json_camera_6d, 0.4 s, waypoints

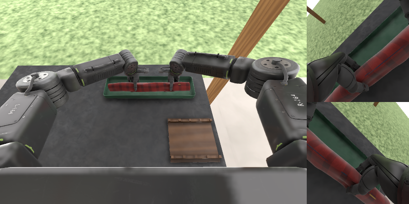R 94 -93 720, 0 78 63, -1 -63 78, 26, tips 14 3 104, 19 43 106, 1 42 107, -12 42 103, -24 42 93. L -94 -92 720, 0 78 63, 0 63 -78, 27, tips 12 -5 104, 20 -45 107, 6 -45 107, -11 -47 102, -23 -48 91. Base. Head 0 59. Camera 663, 0 -51 -86
{"right": {"position": [0.094, -0.093, 0.720], "rotation": [-1.000, 0.005, -0.013, -0.013, -0.629, 0.778], "gripper": 0.026, "thumb": [0.014, 0.003, 0.104], "index": [0.019, 0.043, 0.106], "middle": [0.001, 0.042, 0.107], "ring": [-0.012, 0.042, 0.103], "little": [-0.024, 0.042, 0.093]}, "left": {"position": [-0.094, -0.092, 0.720], "rotation": [1.000, 0.002, -0.002, -0.002, 0.629, -0.778], "gripper": 0.027, "thumb": [0.012, -0.005, 0.104], "index": [0.020, -0.045, 0.107], "middle": [0.006, -0.045, 0.107], "ring": [-0.011, -0.047, 0.102], "little": [-0.023, -0.048, 0.091]}, "base": [0.000, 0.000, 0.000], "head": [-0.001, 1.030]}

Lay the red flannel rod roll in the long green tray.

{"right": {"position": [0.092, -0.079, 0.760], "rotation": [-1.000, 0.004, -0.013, -0.013, -0.629, 0.777], "gripper": 0.011, "thumb": [0.015, 0.037, 0.098], "index": [0.016, 0.026, 0.098], "middle": [0.004, 0.032, 0.102], "ring": [-0.010, 0.037, 0.101], "little": [-0.023, 0.040, 0.092]}, "left": {"position": [-0.098, -0.078, 0.759], "rotation": [1.000, -0.001, 0.002, 0.002, 0.630, -0.777], "gripper": 0.013, "thumb": [0.015, -0.040, 0.097], "index": [0.016, -0.028, 0.099], "middle": [0.004, -0.034, 0.102], "ring": [-0.010, -0.045, 0.101], "little": [-0.023, -0.047, 0.092]}, "base": [0.000, 0.000, 0.000], "head": [0.000, 1.030]}
